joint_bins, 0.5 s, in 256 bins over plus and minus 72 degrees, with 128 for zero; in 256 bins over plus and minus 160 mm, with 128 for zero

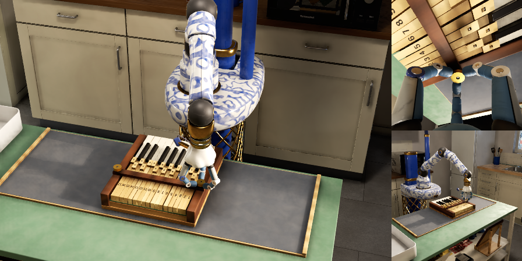R joints -17 43 -1 88 1 50 -109, 564 144 86, 0 0 -100, -57 82 0, 23, tips 0 -17 133, 18 10 133, -19 11 133. Torso joints 518. Base. Camera 1909 507 1197, -80 -23 -55, -27 96 1

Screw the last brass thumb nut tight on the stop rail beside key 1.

110 130 102 128 151 130 217 8 128 134 125 120 124 123 135 123 123 127 128 128 128
